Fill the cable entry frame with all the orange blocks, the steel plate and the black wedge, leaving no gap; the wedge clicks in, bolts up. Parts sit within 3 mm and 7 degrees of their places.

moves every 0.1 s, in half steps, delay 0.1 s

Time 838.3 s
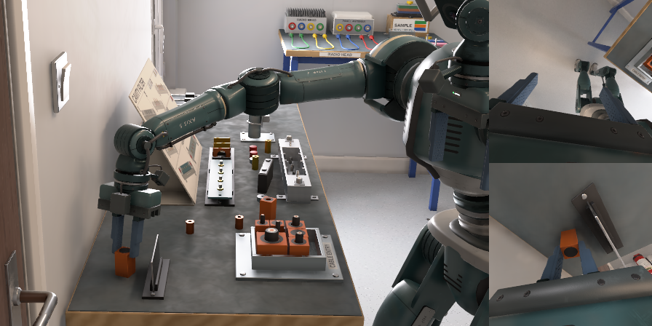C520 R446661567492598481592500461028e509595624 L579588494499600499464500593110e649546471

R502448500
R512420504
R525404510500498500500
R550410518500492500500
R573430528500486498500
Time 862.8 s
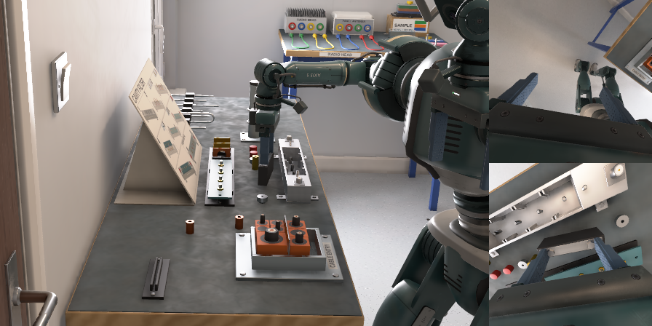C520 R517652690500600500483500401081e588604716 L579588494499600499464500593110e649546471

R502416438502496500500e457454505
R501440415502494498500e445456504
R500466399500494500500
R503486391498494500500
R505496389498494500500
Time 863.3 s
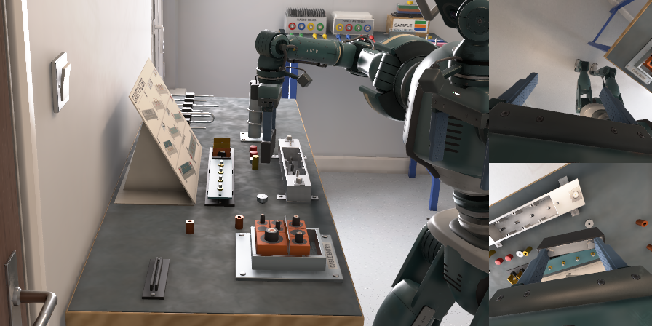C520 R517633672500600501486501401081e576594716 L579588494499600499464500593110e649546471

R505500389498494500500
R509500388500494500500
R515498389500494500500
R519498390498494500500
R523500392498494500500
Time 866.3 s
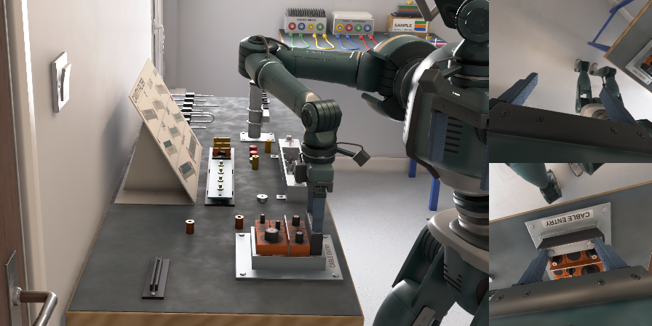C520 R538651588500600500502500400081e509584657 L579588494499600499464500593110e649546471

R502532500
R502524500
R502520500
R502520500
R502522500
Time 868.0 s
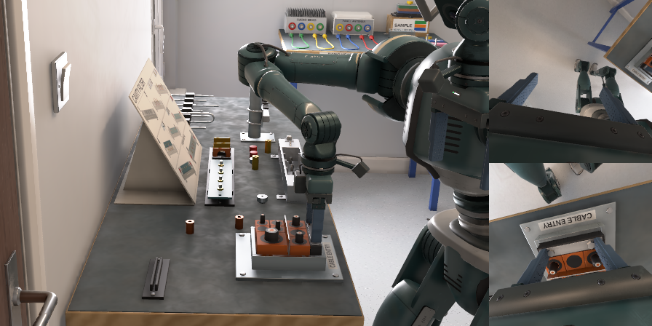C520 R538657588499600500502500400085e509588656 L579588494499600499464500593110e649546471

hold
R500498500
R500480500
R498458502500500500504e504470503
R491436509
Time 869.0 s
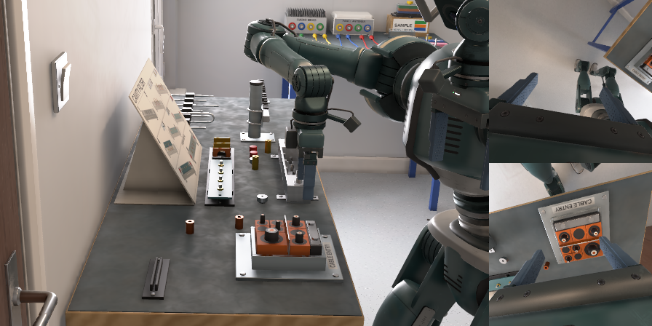C520 R533634594499600499502499400098e513576666 L579588494499600499464500593110e649547471

R491482509
R497494504500500500503
R500500500
hold
hold
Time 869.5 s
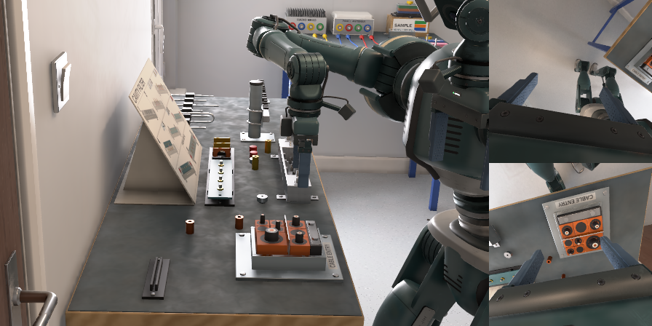C520 R531630596499600499502499400101e515575670 L579588494499600499464500593110e649547471

hold
hold
hold
hold
hold
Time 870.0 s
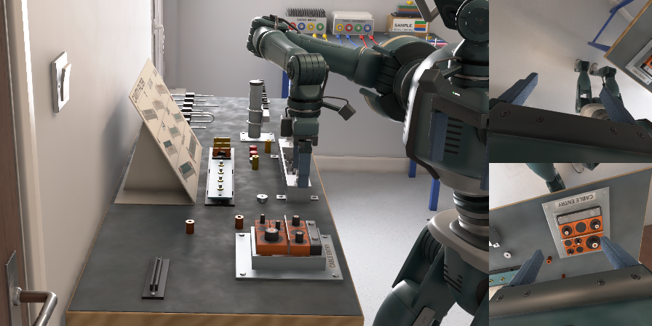C520 R531631596499600499502499400101e515575670 L579588494499600499464500593110e649547471

hold
hold
hold
hold
hold
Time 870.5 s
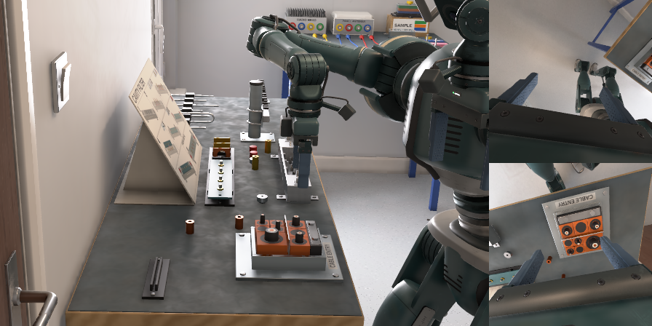C520 R531631596499600499502499400101e515575670 L579588494499600499464500593110e649547471

done
